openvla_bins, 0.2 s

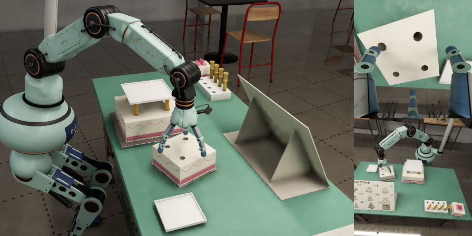R 21 90 1185, -2 87 49, -12 49 -86, 142, tips 0 -82 147, 71 41 147, -71 41 147. Base. Camera 779, 1 -87 -50

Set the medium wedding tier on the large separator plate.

128 136 133 129 128 128 255 128 128 128 128 128 128 128 128 128 128 128 128
